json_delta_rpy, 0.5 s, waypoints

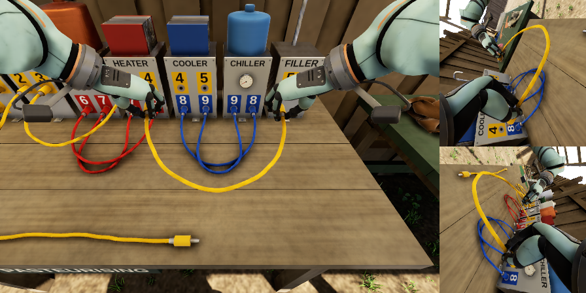R 564 -125 162, 37 1 -93, 16 99 7, 7, tips 13 28 104, 20 44 106, 3 50 105. L 565 146 162, 37 0 -93, -15 99 -6, 6, tips 10 -28 104, 15 -45 106, 2 -49 105. Base. Head 0 27. Camera 253 0 388, 70 0 -72, 0 -100 0

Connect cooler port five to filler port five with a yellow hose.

{"right": {"position": {"x": 9.1, "y": 3.9, "z": -0.9}, "rotation": {"roll": 0.1, "pitch": -0.9, "yaw": 7.0}, "grip": 0.00, "thumb": {"thumb_x": 1.3, "thumb_y": 19.0, "thumb_z": -7.0}, "index": {"index_x": -3.5, "index_y": -13.0, "index_z": -5.9}, "middle": {"middle_x": 0.6, "middle_y": -5.5, "middle_z": -2.4}}, "left": {"position": {"x": 8.5, "y": -26.8, "z": -1.6}, "rotation": {"roll": -0.3, "pitch": -1.1, "yaw": -7.0}, "grip": 0.00, "thumb": {"thumb_x": 4.8, "thumb_y": -20.9, "thumb_z": -7.8}, "index": {"index_x": 2.0, "index_y": 16.3, "index_z": -6.8}, "middle": {"middle_x": 0.9, "middle_y": 7.2, "middle_z": -2.9}}, "head": {"pan": 0.1, "tilt": 0.1}}
